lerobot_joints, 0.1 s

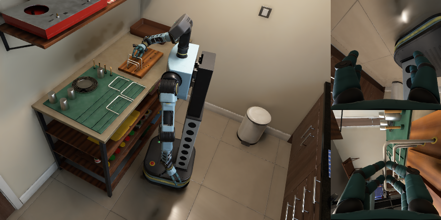R joints 45 69 -74 55 -7 89 -118, 457 -370 968, 21 97 -15, -8 -14 -99, 0, tips 18 -9 130, 19 8 130, -19 8 131, -19 -9 130. L joints -12 33 -76 43 -123 17 -21, -63 328 481, -31 -5 -95, 70 -68 -19, 112, tips 19 66 131, 19 -66 131, -19 -66 131, -19 66 131. Torso joints 746. Base. Camera -60 1267 2128, 9 -69 -72, -97 -23 10
{"right_j1.pos": 45.4, "right_j2.pos": 68.6, "right_j3.pos": -73.7, "right_j4.pos": 55.2, "right_j5.pos": -7.3, "right_j6.pos": 89.2, "right_j7.pos": -117.5, "right_grip.pos": 0, "right_thumb_x.pos": 18.3, "right_thumb_y.pos": -8.9, "right_thumb_z.pos": 130.0, "right_index_x.pos": 18.6, "right_index_y.pos": 7.7, "right_index_z.pos": 130.3, "right_middle_x.pos": -18.6, "right_middle_y.pos": 7.5, "right_middle_z.pos": 130.7, "right_ring_x.pos": -18.6, "right_ring_y.pos": -9.2, "right_ring_z.pos": 130.3, "left_j1.pos": -12.3, "left_j2.pos": 32.8, "left_j3.pos": -75.9, "left_j4.pos": 43.1, "left_j5.pos": -122.7, "left_j6.pos": 16.7, "left_j7.pos": -20.7, "left_grip.pos": 100, "left_thumb_x.pos": 18.6, "left_thumb_y.pos": 66.1, "left_thumb_z.pos": 131.0, "left_index_x.pos": 18.6, "left_index_y.pos": -66.1, "left_index_z.pos": 131.0, "left_middle_x.pos": -18.6, "left_middle_y.pos": -66.1, "left_middle_z.pos": 131.0, "left_ring_x.pos": -18.6, "left_ring_y.pos": 66.1, "left_ring_z.pos": 131.0, "t1.pos": 745.6, "forward.pos": 0.0, "left.pos": 0.0, "turn_left.pos": 0.0}

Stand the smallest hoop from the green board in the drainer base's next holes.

{"right_j1.pos": 45.7, "right_j2.pos": 68.5, "right_j3.pos": -74.3, "right_j4.pos": 54.9, "right_j5.pos": -7.0, "right_j6.pos": 89.2, "right_j7.pos": -117.9, "right_grip.pos": 0, "right_thumb_x.pos": 18.3, "right_thumb_y.pos": 0.9, "right_thumb_z.pos": 125.5, "right_index_x.pos": 18.6, "right_index_y.pos": -8.6, "right_index_z.pos": 122.2, "right_middle_x.pos": -18.6, "right_middle_y.pos": -8.7, "right_middle_z.pos": 122.6, "right_ring_x.pos": -18.6, "right_ring_y.pos": 7.6, "right_ring_z.pos": 122.0, "left_j1.pos": -12.3, "left_j2.pos": 32.9, "left_j3.pos": -75.9, "left_j4.pos": 43.2, "left_j5.pos": -122.8, "left_j6.pos": 16.7, "left_j7.pos": -20.7, "left_grip.pos": 100, "left_thumb_x.pos": 18.6, "left_thumb_y.pos": 66.1, "left_thumb_z.pos": 131.0, "left_index_x.pos": 18.6, "left_index_y.pos": -66.2, "left_index_z.pos": 131.0, "left_middle_x.pos": -18.6, "left_middle_y.pos": -66.2, "left_middle_z.pos": 131.0, "left_ring_x.pos": -18.6, "left_ring_y.pos": 66.2, "left_ring_z.pos": 131.0, "t1.pos": 745.6, "forward.pos": 0.0, "left.pos": -0.1, "turn_left.pos": 0.0}
